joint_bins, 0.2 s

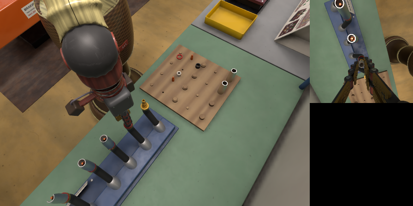R joints 34 14 31 88 0 47 -105, 510 -317 201, 0 0 -100, -95 31 1, 16. Torso joints 266. Camera 719 -423 711, -29 33 -90, 82 58 -5

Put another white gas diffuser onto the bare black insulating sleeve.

128 128 128 128 128 128 128 21 128
